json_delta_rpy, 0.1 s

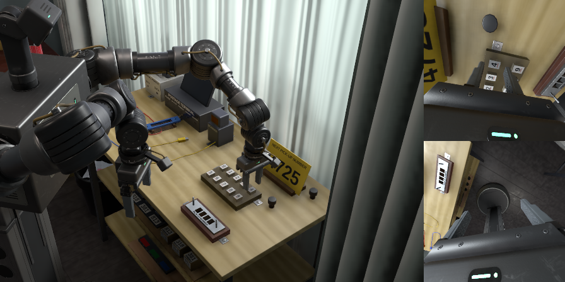R 372 -108 332, 0 0 -100, 0 -100 0, 110. L 603 314 65, 0 0 -100, -65 -76 0, 43. Base. Camera 751 -957 1164, -18 79 -59, 97 22 0

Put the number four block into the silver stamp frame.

{}
